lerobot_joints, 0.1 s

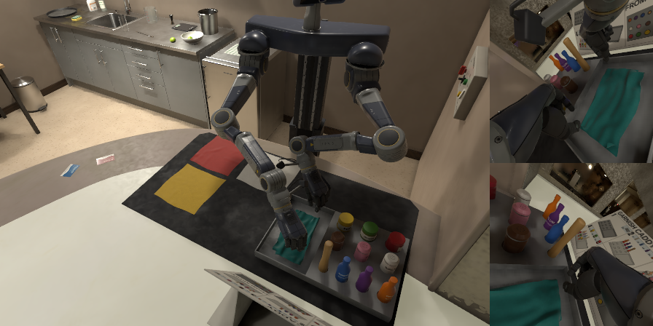R joints -2 67 -86 48 65 -32 6, 613 143 94, 11 12 -99, 65 74 16, 5, tips 15 32 125, 16 61 125, 6 44 74, -10 40 66, -22 39 60. L joints 24 73 -118 106 34 -105 139, 428 157 94, 11 12 -99, -68 -72 -16, 11, tips 15 -28 124, 15 -65 125, 7 -43 74, -10 -40 66, -21 -39 59. Torso joints 791. Base. Camera 1193 233 989, -67 -31 -67, -38 92 -4
{"right_j1.pos": -2.3, "right_j2.pos": 66.9, "right_j3.pos": -85.6, "right_j4.pos": 48.1, "right_j5.pos": 64.6, "right_j6.pos": -31.7, "right_j7.pos": 6.3, "right_grip.pos": 5, "right_thumb_x.pos": 15.1, "right_thumb_y.pos": 32.3, "right_thumb_z.pos": 124.5, "right_index_x.pos": 15.7, "right_index_y.pos": 60.9, "right_index_z.pos": 125.4, "right_middle_x.pos": 6.5, "right_middle_y.pos": 43.7, "right_middle_z.pos": 74.1, "right_ring_x.pos": -9.8, "right_ring_y.pos": 40.0, "right_ring_z.pos": 66.0, "right_little_x.pos": -21.5, "right_little_y.pos": 39.2, "right_little_z.pos": 59.8, "left_j1.pos": 24.2, "left_j2.pos": 72.6, "left_j3.pos": -117.7, "left_j4.pos": 105.9, "left_j5.pos": 33.8, "left_j6.pos": -105.3, "left_j7.pos": 138.8, "left_grip.pos": 11, "left_thumb_x.pos": 15.2, "left_thumb_y.pos": -28.4, "left_thumb_z.pos": 124.3, "left_index_x.pos": 15.1, "left_index_y.pos": -64.8, "left_index_z.pos": 125.5, "left_middle_x.pos": 6.7, "left_middle_y.pos": -43.4, "left_middle_z.pos": 74.0, "left_ring_x.pos": -9.9, "left_ring_y.pos": -40.1, "left_ring_z.pos": 66.0, "left_little_x.pos": -21.0, "left_little_y.pos": -39.1, "left_little_z.pos": 59.5, "t1.pos": 790.9, "forward.pos": 0.0, "left.pos": 0.0, "turn_left.pos": 0.0}

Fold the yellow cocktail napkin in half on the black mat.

{"right_j1.pos": -1.8, "right_j2.pos": 66.8, "right_j3.pos": -85.6, "right_j4.pos": 48.6, "right_j5.pos": 64.6, "right_j6.pos": -31.8, "right_j7.pos": 6.0, "right_grip.pos": 14, "right_thumb_x.pos": 15.1, "right_thumb_y.pos": 24.3, "right_thumb_z.pos": 124.5, "right_index_x.pos": 14.7, "right_index_y.pos": 68.9, "right_index_z.pos": 125.4, "right_middle_x.pos": 6.5, "right_middle_y.pos": 43.8, "right_middle_z.pos": 73.7, "right_ring_x.pos": -9.8, "right_ring_y.pos": 40.4, "right_ring_z.pos": 65.9, "right_little_x.pos": -21.0, "right_little_y.pos": 39.1, "right_little_z.pos": 59.6, "left_j1.pos": 23.9, "left_j2.pos": 72.5, "left_j3.pos": -117.5, "left_j4.pos": 105.8, "left_j5.pos": 33.9, "left_j6.pos": -105.5, "left_j7.pos": 138.8, "left_grip.pos": 20, "left_thumb_x.pos": 15.2, "left_thumb_y.pos": -20.4, "left_thumb_z.pos": 124.3, "left_index_x.pos": 15.1, "left_index_y.pos": -73.8, "left_index_z.pos": 125.5, "left_middle_x.pos": 6.6, "left_middle_y.pos": -43.6, "left_middle_z.pos": 73.9, "left_ring_x.pos": -9.9, "left_ring_y.pos": -40.0, "left_ring_z.pos": 65.9, "left_little_x.pos": -21.5, "left_little_y.pos": -39.1, "left_little_z.pos": 59.2, "t1.pos": 790.9, "forward.pos": 0.1, "left.pos": 0.0, "turn_left.pos": 0.0}
